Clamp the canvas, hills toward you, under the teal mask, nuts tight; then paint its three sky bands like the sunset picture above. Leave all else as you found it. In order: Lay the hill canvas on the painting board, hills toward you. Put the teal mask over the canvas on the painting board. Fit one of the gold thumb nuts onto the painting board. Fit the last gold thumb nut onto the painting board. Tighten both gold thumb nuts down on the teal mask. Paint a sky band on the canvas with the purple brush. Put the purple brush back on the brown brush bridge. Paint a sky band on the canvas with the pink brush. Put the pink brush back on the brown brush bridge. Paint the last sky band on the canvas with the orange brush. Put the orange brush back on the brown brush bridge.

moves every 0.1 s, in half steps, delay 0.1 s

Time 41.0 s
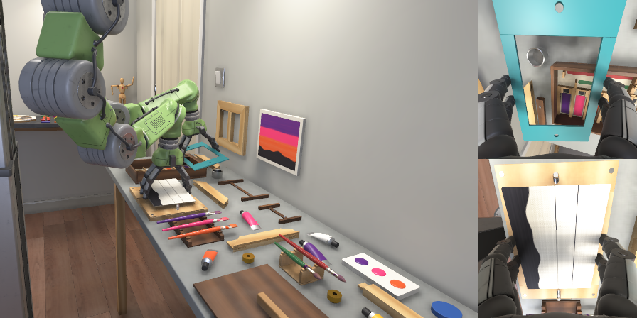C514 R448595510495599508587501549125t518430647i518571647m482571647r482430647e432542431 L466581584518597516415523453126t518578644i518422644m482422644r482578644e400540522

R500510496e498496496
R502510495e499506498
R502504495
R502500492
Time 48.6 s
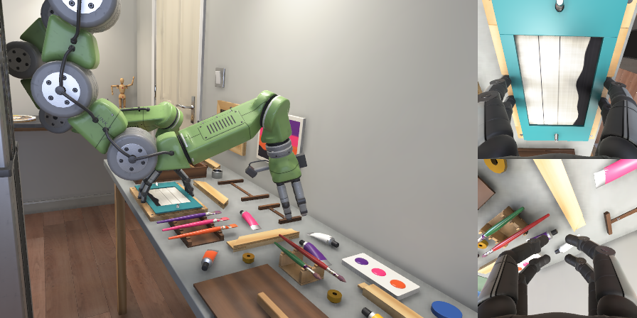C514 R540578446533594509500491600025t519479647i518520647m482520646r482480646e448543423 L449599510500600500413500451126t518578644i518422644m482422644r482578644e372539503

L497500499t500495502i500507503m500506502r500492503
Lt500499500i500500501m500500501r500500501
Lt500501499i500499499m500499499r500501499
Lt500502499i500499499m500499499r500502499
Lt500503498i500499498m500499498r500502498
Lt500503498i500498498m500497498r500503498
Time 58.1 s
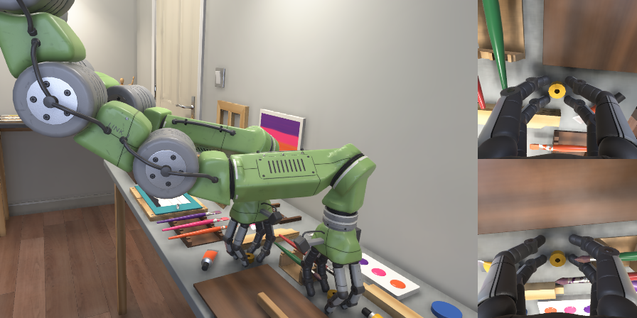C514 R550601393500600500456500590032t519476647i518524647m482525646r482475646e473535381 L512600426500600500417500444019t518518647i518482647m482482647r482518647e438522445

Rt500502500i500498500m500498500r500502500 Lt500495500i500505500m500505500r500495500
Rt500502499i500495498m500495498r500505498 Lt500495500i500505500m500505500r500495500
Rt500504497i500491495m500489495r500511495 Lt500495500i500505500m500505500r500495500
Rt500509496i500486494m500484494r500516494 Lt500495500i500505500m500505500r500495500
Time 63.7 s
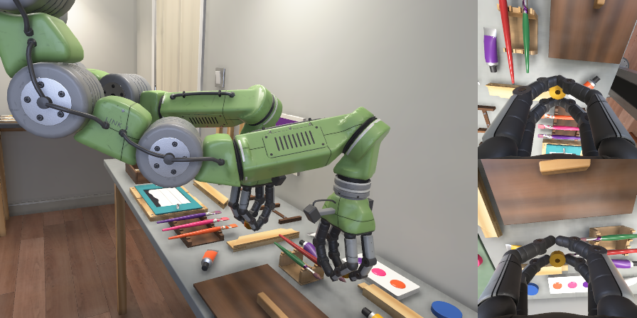C514 R552583390500600500456500590000t519491643i518505642m482519646r482481646e475530380 L512579426501600500417500444000t520503645i518496646m482498645r482503645e436516446

R498478501
hold
hold
hold
hold
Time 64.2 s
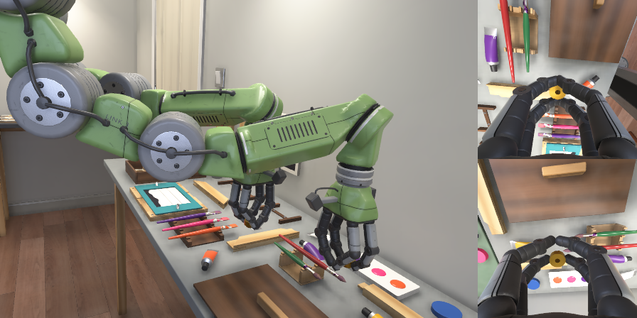C514 R552579390500600500456500590000t519491643i518505642m482519646r482481646e476528380 L512579426500600500417500444000t520503645i518497646m482498645r482503645e437516446

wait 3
B500501500
B501502500
B502504500
B503505500
B504507500
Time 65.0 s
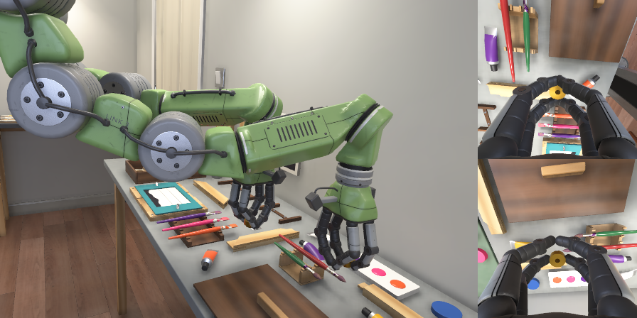C514 R552579390500600500456500590000t519491643i518505642m482519646r482481646e476528381 L512579427500600500417500444000t520503645i518497646m482498645r482503645e437516446

B505507500
B505508500
B505509501
L497498499 B505510501
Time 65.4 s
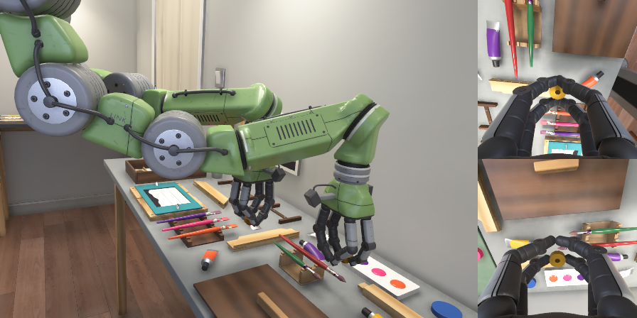C514 R552579394500600500456500590000t519491643i518505642m482519646r482481646e476528384 L512579431500600499417500444000t520503645i518496646m482498645r482503645e437516450

B505509500
B505509500
B505509500
B505509501
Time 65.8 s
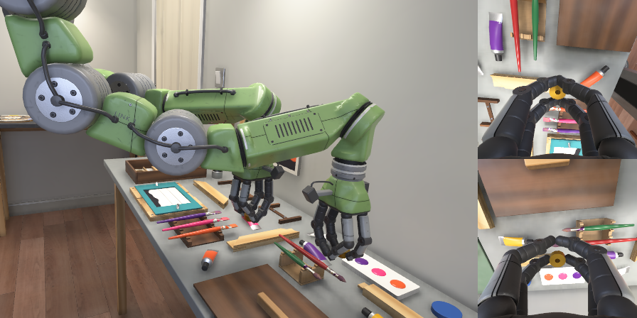C514 R552579398500600500456500590000t519491643i518505642m482519646r482481646e476528389 L512579435500600500417500444000t520503645i518497646m482498645r482503645e437516454

B504507500
B504506500
B503505500
B503504501
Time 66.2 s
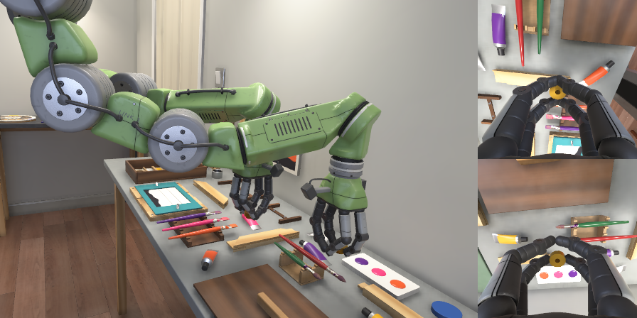C514 R552579402500600500456500590000t519491643i518505642m482519646r482481646e476528392 L512579439500600499417500444000t520503645i518497646m482498645r482503645e437516458

B502503500
hold
B504507500
B511519501
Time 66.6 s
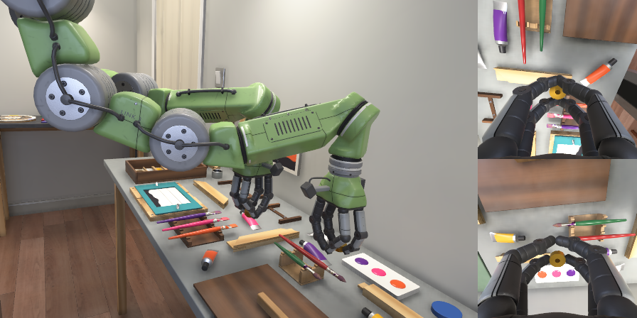C514 R552579404500600500456500590000t519491643i518505642m482519646r482481646e476528394 L513579441500600499417500444000t520503645i518496646m482498645r482503645e437516460

B519534502
B525544502
B527548502
B526545502
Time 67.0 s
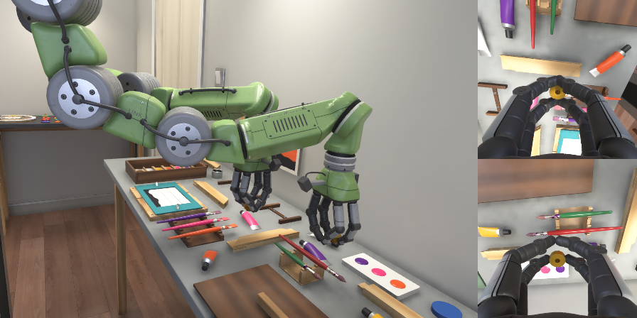C514 R552579417500600501455499589000t519491643i518505642m482519646r482481646e477528408 L513579454500600500417500444000t520503645i518497646m482498645r482503645e437516474

B520536502
B513522501
hold
L498498483503500501500
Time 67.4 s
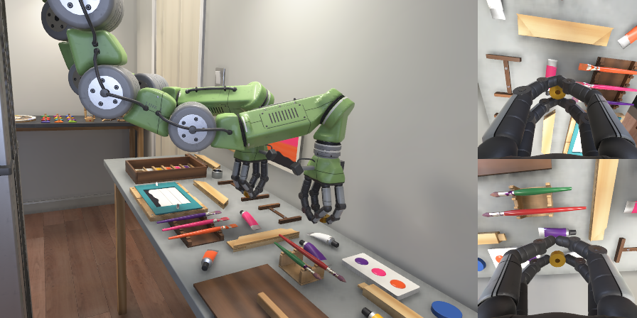C514 R553579439500600499455501589000t519491643i518505642m482519646r482481646e477528426 L513579475500600499418499443000t520503645i518497646m482498645r482503645e437516491

hold
hold
hold
hold
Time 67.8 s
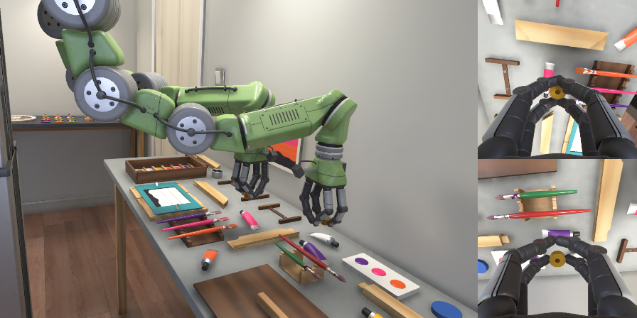C514 R553579435500600501455499589000t519491643i518505642m482519646r482481646e477528425 L513579471500600500418500443000t520503645i518496646m482498645r482504645e437515491

hold
hold
hold
hold
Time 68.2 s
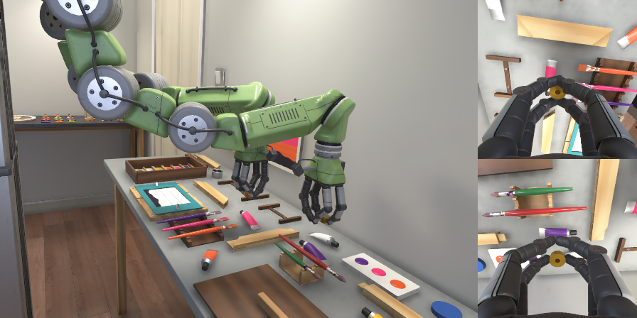C514 R553579437500600500455500589000t519491643i518505642m482519646r482481646e477528426 L513579473500600499418500443000t520503645i518496646m482498645r482503645e437515491

hold
hold
hold
R489498506500494496500 L485498510499494494500
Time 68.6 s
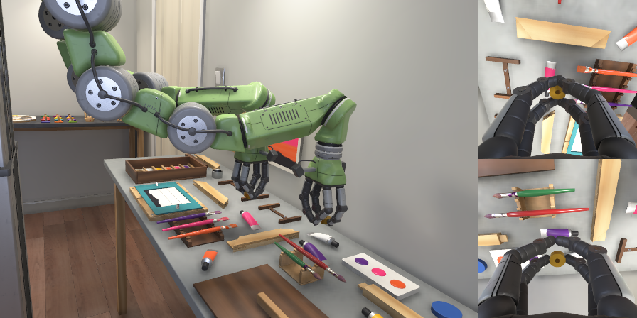C514 R553579436500600500455500589000t519491643i518505642m482519646r482481646e477528426 L513579472500600500418500443000t520503645i518496646m482498645r482504645e437515491

R480498509501486490500 L473500517497486490500
R472498511502478483500 L462500525496478484500
R469496514502472478500 L457498530494470481500
R469498519501468477500 L452500533493468479500
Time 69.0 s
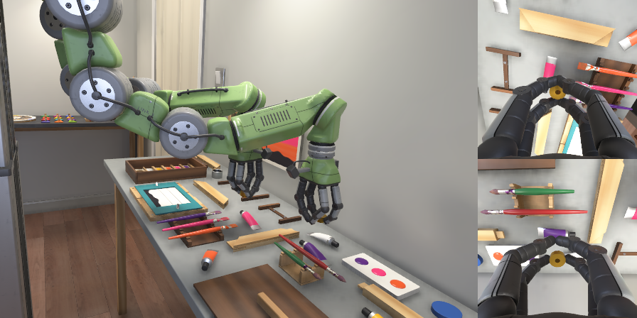C514 R550579438506600501447502585000t519491643i518505642m482519646r482481646e471532426 L509579476507600498423504436000t520503645i518496646m482498645r482504645e429520494

R472500520500468475500 L453502535491468480500
R475502521498468476500 L453502535491468480500
R476502522497468477500 L453502535489468481500
R478500526496466480500 L451502536490468482500
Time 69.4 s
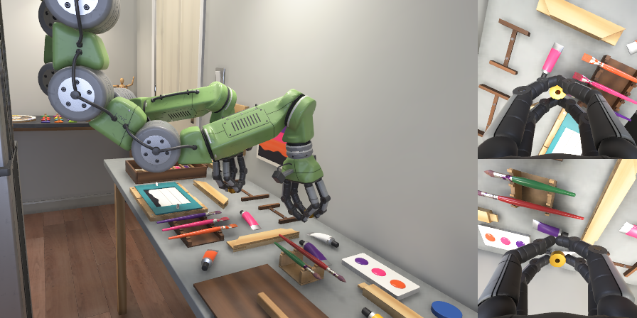C514 R545579442523597504431513571000t519491643i518505642m482519646r482481646e458540425 L500579482523597496441510420000t520503645i518496646m482498645r482504645e411529499

R480500527496464484500 L449502537491466487500
R483500532494464489500 L448502538490464494500
R484502534493462495500 L446502539490462499500
R485500535489462497500 L447502540489462501500
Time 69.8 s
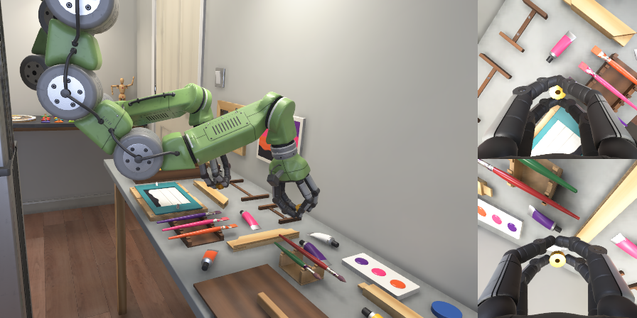C514 R542579447532594508417524551000t519491643i518505642m482519646r482481646e450544425 L490579490533594495463508407000t520503645i518496646m482498645r482504645e394533503

R485498535490462499500 L447502540490462503500
R482498537490462499500 L445500541490462503500
R479498537492462498500 L444500540491462505500e452500503
R473500535492462498500 L446500539491462505500
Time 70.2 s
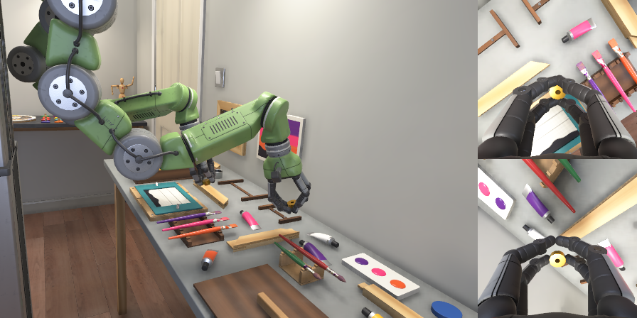C514 R539580455531594510407528524000t519491643i518505642m482519646r482481646e449544426 L480580498533594497490501401000t520503645i518496646m482498645r482504645e382532505

R470500532492462498500 L448500538492462507500
R465500533492462498500 L447500540494462506500
R461500533492462498500 L447502540495462507500
R455500531492460498500e489500501 L449502539493462508500e468502495
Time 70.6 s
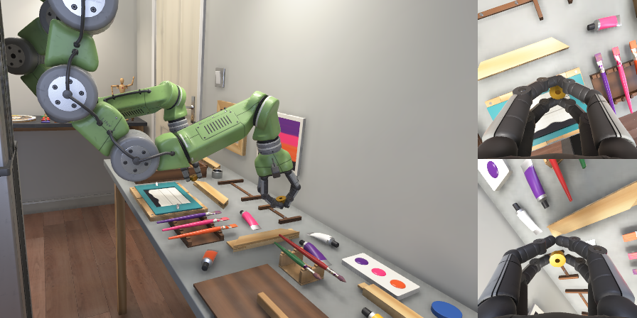C514 R533580462530595513405531497000t519491643i518505642m482519646r482481646e447546427 L469580507530595500517495402000t520503645i518496646m482498645r482504645e373531505

R449498528490460499500 L449502539492462507500
R442500523490462499500 L448502538495462507500
R433500518493462499500 L448500538496462509500
R422500511493462499500 L449500537495462512500
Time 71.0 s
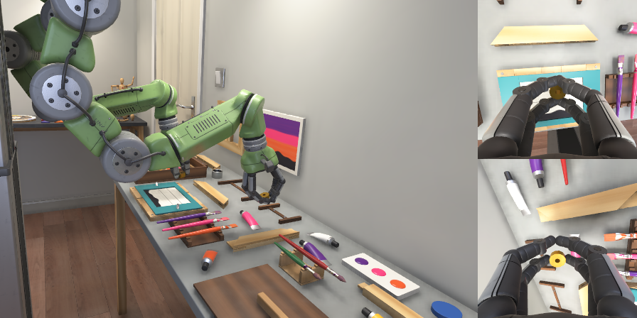C514 R523580468528595514410531468000t519491643i518505642m482519646r482481646e441546426 L458581515525597503544491410000t520503645i518496646m482498645r482504645e366530503

R415500503493462499500 L453500535494464515500
R413500499493460499500 L456502536493464517500
R416500500493460499500 L456504536493466517500
R424502503493460499500 L456508533493466517500
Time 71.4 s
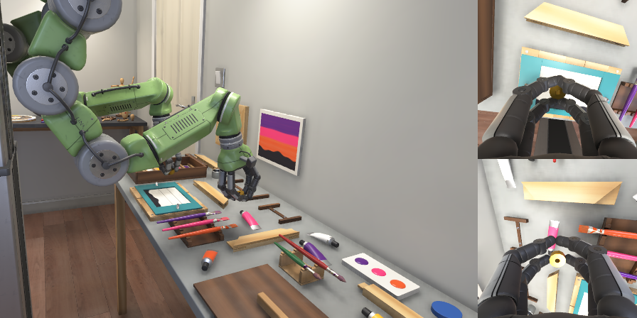C514 R506580470525596516423529443000t519491643i518505642m482519646r482481646e430547421 L448581523515599504566493426000t520503645i518496646m482498645r482504645e365527501

R436502508493462499500 L460512531495466516500
R446502514493462499500 L463520529496466514500
R451500520493462499500 L466528525495472512500
R455502522495460498500 L473532522497482506500
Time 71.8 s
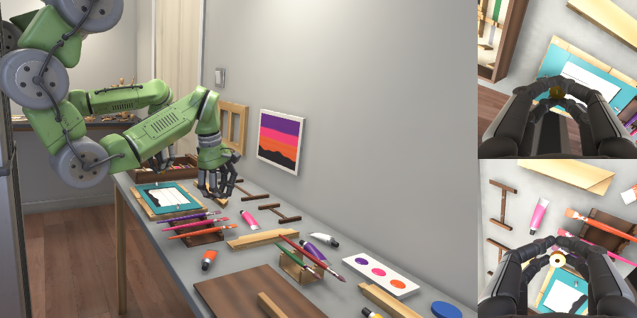C514 R492580471521596517443527423000t519491643i518505642m482519646r482481646e423547415 L439584529503600501583498444000t520503645i518496646m482498645r482504645e366525500

R459500525495460498500 L479530516499492503500
R458502523495460498500 L487520509
R458500523493462499500
R460500522490462503500
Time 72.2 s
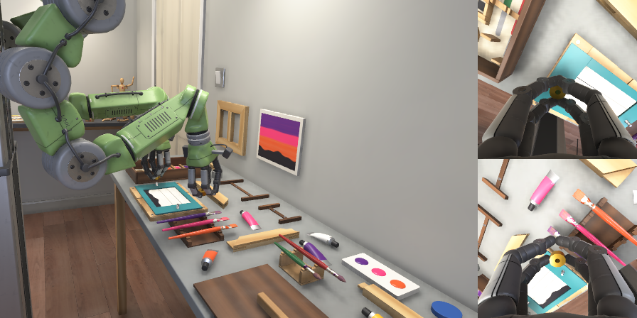C514 R483581477518597518468524408000t519491643i518505642m482519646r482481646e422547413 L435590533500600499588500452000t520503645i518496646m482498645r482504645e366526498

R463500525488464507500 L499498498
R467504523484464509500
R469508519482466510500
R471512518482466510500
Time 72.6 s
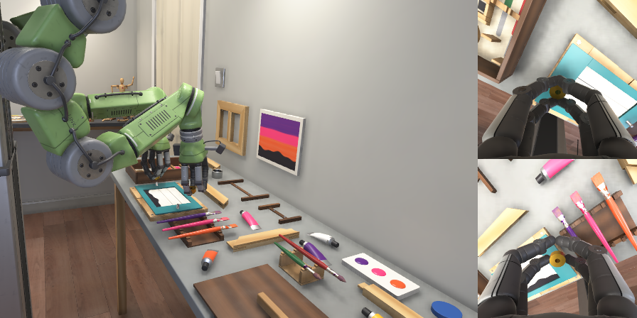C514 R475581481510599513492514401000t519491643i518505642m482519646r482481646e425546415 L435590533500600500587500451000t520503645i518496646m482498645r482504645e366526498

R473516517484466509500
R475520516487468509500
R475522513489474508500
R479524511493484504500
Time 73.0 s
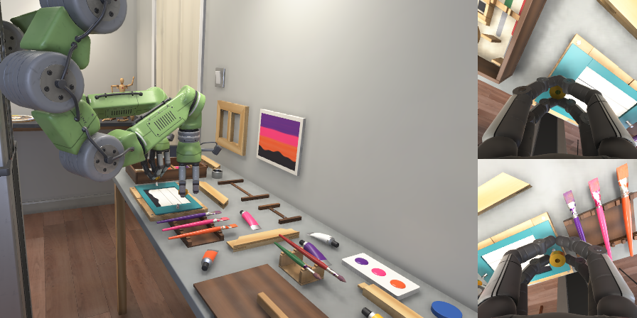C514 R470585485502600503516503401000t519491643i518505642m482519646r482481646e429545421 L435590533500600500587500451000t520503645i518496646m482498645r482504646e366526498

R482524510
R489516504501498502500
hold
hold
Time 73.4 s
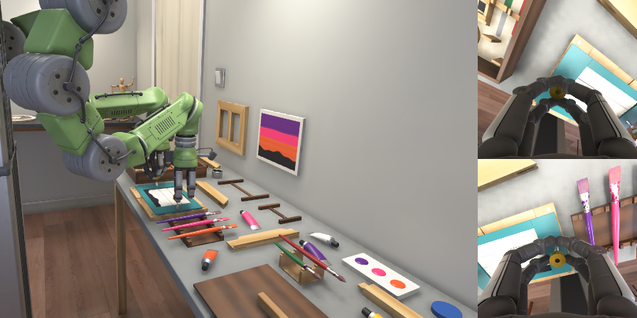C514 R466590487500600500523500403000t519491643i518505642m482519646r482481646e429546422 L435590533500600500587500451000t520503645i518496646m482498645r482504646e366526498

R499500498
hold
hold
L500500500
R500500500 L502500499
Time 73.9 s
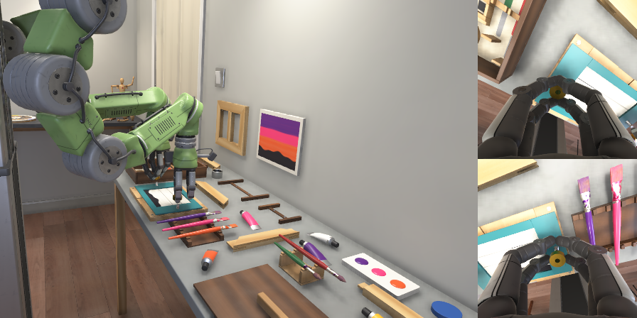C514 R466590487500600500523500403000t519491643i518505642m482519646r482481646e429546422 L435590533500600500587500451000t520503645i518496646m482498645r482504646e366526498

hold
hold
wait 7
R499500498e499488498 L497500499e500490500
R502510499499500498500e498486496 L498508501e503498501
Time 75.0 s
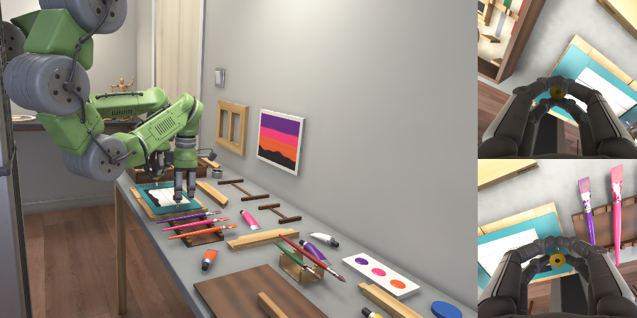C514 R466590487500600500523500403000t519491643i518505642m482519646r482481646e429546422 L435590533500600500587500451000t520503645i518496646m482498645r482504646e366526498

R503520501e499490498 L500518504e503510501
R503526501e499498498 L502524504e503520501
R501520502e499496498 L501520502e501518502
R499514498 L499516498
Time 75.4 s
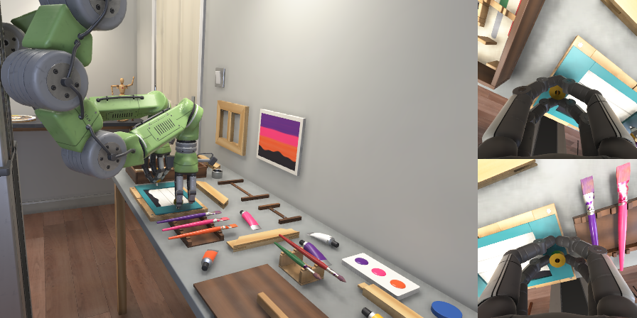C514 R467594487500600500523500403000t519491643i518505642m482518646r482481646e429544421 L435593534500600500587500451000t520503645i518496646m482498645r482504645e367528498

hold
hold
hold
Re501506502
hold
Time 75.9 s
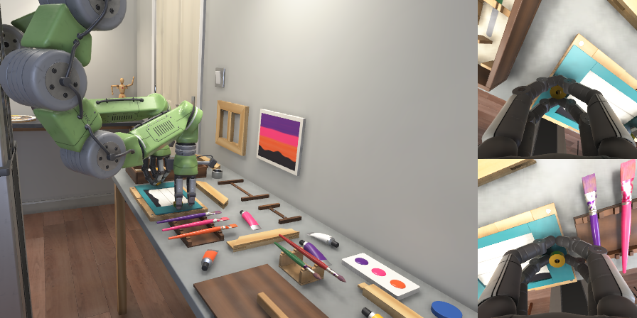C514 R466595487500600500523500403000t519491643i518505642m482518646r482481646e429544421 L435595533500600500587500451000t520504646i518496646m482498645r482504646e367529498

hold
R500500491500548500500 L499500503501548502500
R499500482500598500500 L501500502501596502500
R496500480500622500500 L501500502500620500500
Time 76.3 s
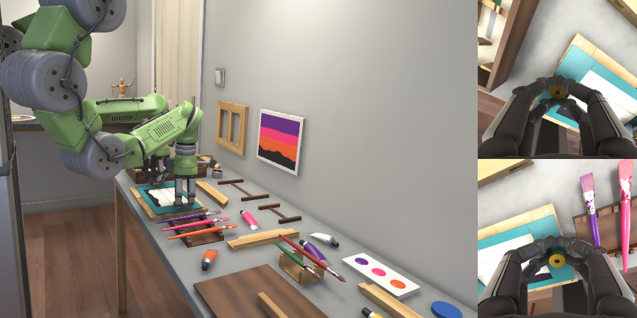C514 R466595486500600500512500401000t519491643i518505642m482518646r482481646e429545421 L435595533500600500582500442000t520504646i518496646m482498645r482505646e367530499

R492500481500624500500 L501500502499622498500
R487500484500624500500 L500500500500622500500
R485500485500624500500 L502500499500622500500
R481500490500624500500 L502500499500622500500
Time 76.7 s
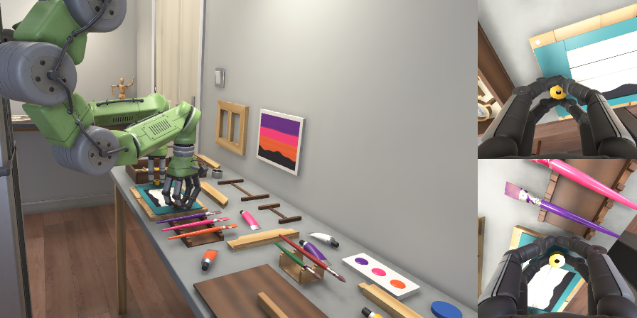C514 R465595483500600500431500427000t519491643i518505642m482518646r482480646e426541417 L435595534500600500510500401000t520503645i518496646m482498644r482505646e367533499

R480500493500624500500 L502500499500622500500
R480500497500624500500 L501500497500622500500
R480500502500624500500 L501500497500622500500
R481500508500624500500 L499500498500622500500
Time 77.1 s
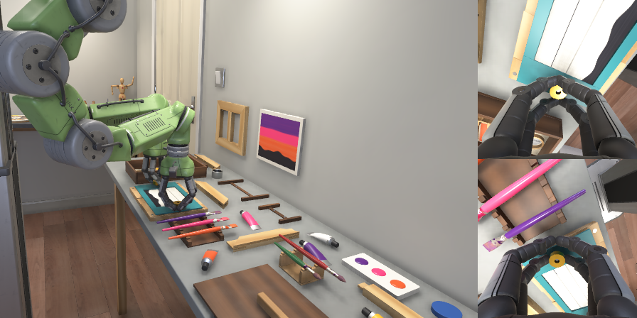C514 R461595481500600500400500507000t519491643i518505642m482518646r482481646e425537414 L436595534500600500431500428000t520502645i518496646m482499644r482505646e367535499

R482500510500624500500 L499500498500622500500
R487498514500624500500 L499500498500622500500
R490500515501624502500 L498500496500620500500
R493500517503624501500 L498500496500620500500
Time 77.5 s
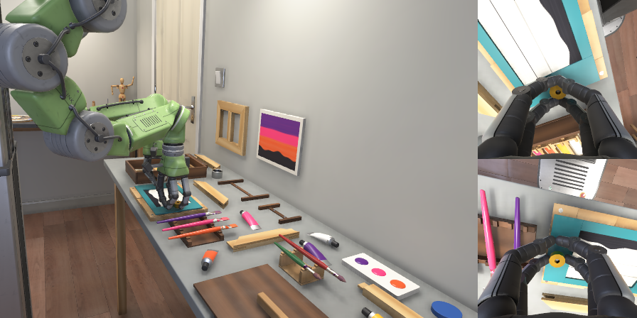C514 R458595484501600499442501581000t519491643i518505642m482518646r482481646e425533414 L436595533500600500400500506000t520502645i518496646m482499644r482505646e367538499

R497500520500624500500 L498500496500622500500
R502498520500624500500 L496500497500622500500
R505498518502624499500 L496500497500622500500
R510500515502624499500 L496500497501622502500
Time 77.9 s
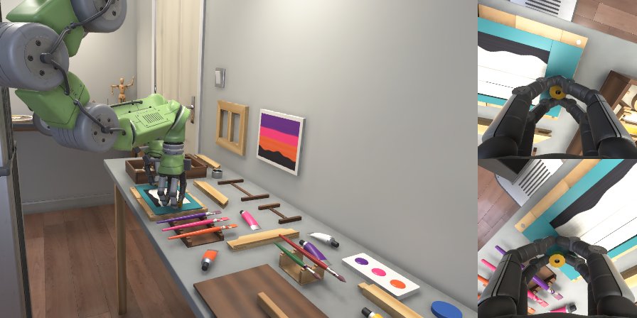C514 R458595488500600499526501597000t519491643i518505642m482518646r482481646e427530417 L436595533500600500440500580000t520502645i518496646m482499644r482505646e367541499

R514498513502624499500 L496498500501620502500
R516498509500624500500 L496500500500620500500
R517498507500624500500 L496500500500622500500
R519498501501624497500 L496498500500622500500
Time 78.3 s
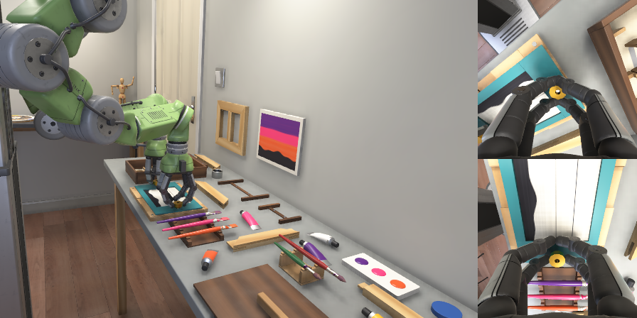C514 R460595490500600500591500541000t519491643i518505642m482518646r482481646e429526421 L436595533500600500521500598000t520502645i518495646m482499644r482505646e367543499

R519498497501624497500 L496498502500622500500
R519498492502624499500 L496498502500622500500
R517498489500624500500 L496498502500622500500
R513498486499624498500e500488500 L497498504500620500500e505532502
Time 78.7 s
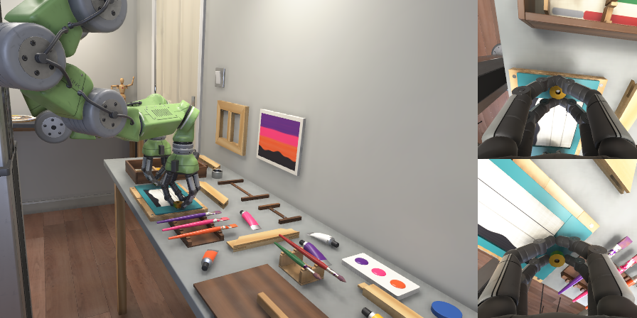C514 R464595490500600500590500455000t519491643i518505642m482518646r482480646e429523422 L435595533500600500588500547000t520502645i518495646m482499644r482506646e368546499

R509500484499616498500 L497500504500612500500
R505498488500574500500 L499498503500574500500
R502498495500530500500
hold
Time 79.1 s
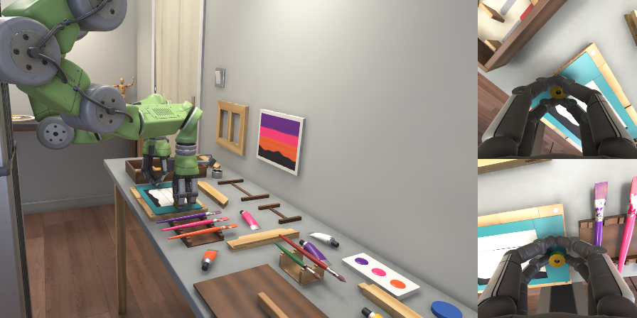C514 R466595487500600500535500406000t519491643i518505642m482518646r482480646e429521421 L435595533500600500597500475000t520502645i518495646m482499644r482506647e369550499

hold
hold
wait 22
R498498501500492500500t500499500i500501500m500488495r500514495e500508500 L498500501502494499500t499493496i500513493m500509495r500485492
R498498501500484500500t500493502i500509503m500496498r500506498e500514500 L500500500502486499500t499501499i500503497m500500499r500495496
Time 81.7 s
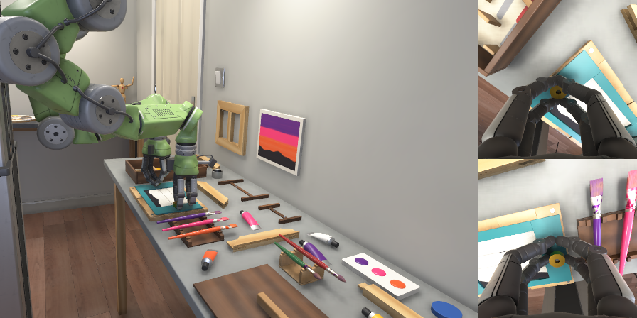C514 R466595487500600500532500405000t519491643i518505642m482518646r482480646e429521421 L435595533500600500596500473000t520502645i518495646m482499644r482506647e369550500

R497498504500470500500t500487503i500517504m500505500r500497500 L500498500500470500500t499511501i500492500m500489502r500506499
R497498506500454500500t500486503i500519504m500507500r500494500 L500498500500452500500t499514502i500487502m500485503r500511501
R491500509500424500500m500508501r500494500 L500498500500424500500t499514502i500486502m500484503r500513502
R488500511500398500500m500505501 L502498499500398500500t499506500i500492501r500511501
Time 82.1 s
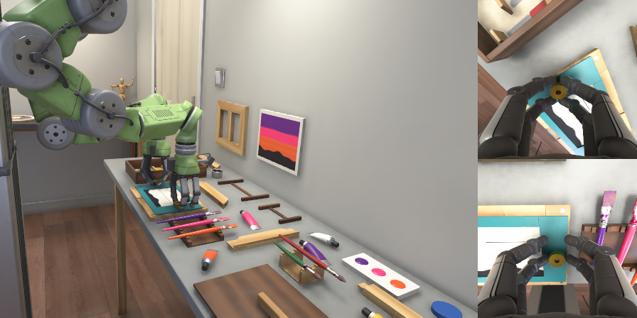C514 R466595488500600500556500417028t519477646i518521646m482523646r482477646e429524421 L435595533500600500600500499010t519514647i518488646m482488646r482512646e368551500

R484500509500384500500m500502501r500499501 L500498500500384500500t500501500i500497500m500497500r500505500
R482498505500382500500 L499500498500382500500t500499500i500501500r500500499
R482498496500382500500r500501500 L499500498500382500500i500501500r500498500
R484498491500382500500 L499498498500382500500m500501500r500498500
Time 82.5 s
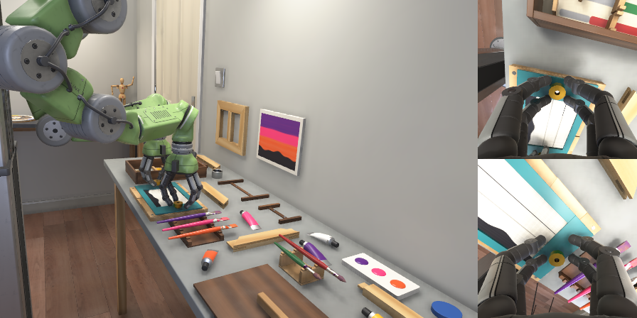C514 R463595490500600500599500484035t519475646i518525646m482526647r482474647e429526421 L435595533500600500570500572017t519517647i518483647m482483647r482518646e368548499

R489500483498382501500 L499498498500382500500
R494500485498382501500 L499500498500382500500
R499500485500382500500 L500500500501382502500
R502500487501382502500 L500498500500382500500
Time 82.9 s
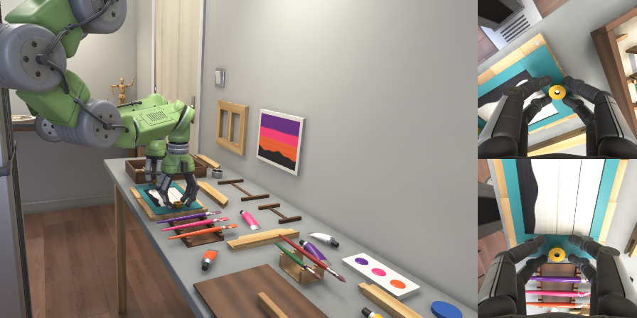C514 R461595487500600500578500563035t519475646i518525646m482526647r482475647e428528419 L435595533500600500493500600017t519517647i518483647m482483647r482517646e368545499

R504498491498382501500 L499498498502382499500
R504498495498380501500 L499500498500382500500
R502500499500380500500 L499500498500382500500
R500500500500382500500 L500498500500382500500
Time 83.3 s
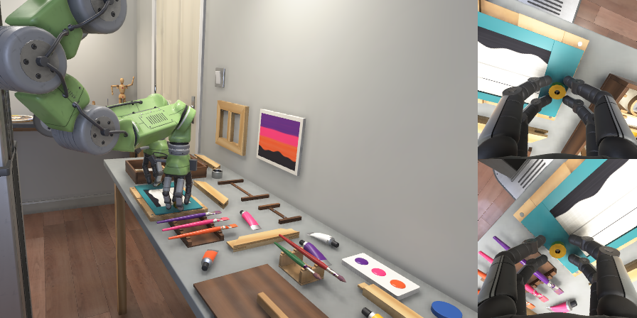C514 R462595486500600500504500600035t519475646i518525646m482526647r482475647e427531418 L435595533500600500421500561017t519517647i518483647m482483647r482517646e367541499

R500498500500382500500 L500498500500382500500
R499498498500382500500 L497500499500382500500
R499500498500382500500 L497500499500382500500
R500500500500382500500 L499498498500382500500
